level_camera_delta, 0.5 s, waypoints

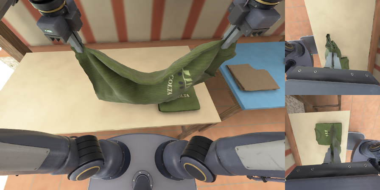R 276 235 344, -1 99 15, 15 15 -98, 6. L -213 247 338, -1 99 16, 16 -15 98, 4. Base. Camera 732, 0 86 52, 100 0 0

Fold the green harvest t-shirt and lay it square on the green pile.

R505477498502506501501 L446467481501484497502 B500501500
